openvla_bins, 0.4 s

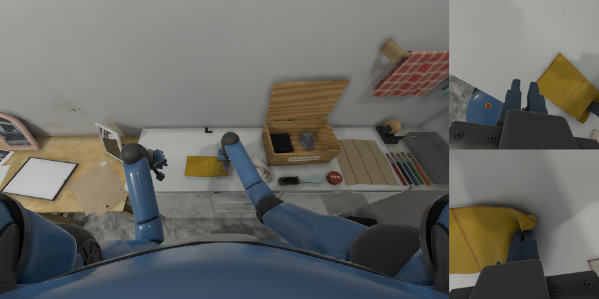R 8 81 912, -7 53 84, 100 3 7, 2. L -283 68 780, 7 24 97, 87 -49 6, 13. Base. Head 0 58. Camera 832, 0 -53 -85

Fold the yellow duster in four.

124 120 114 128 128 128 1 128 128 128 128 128 128 36 128 128 128 128 128
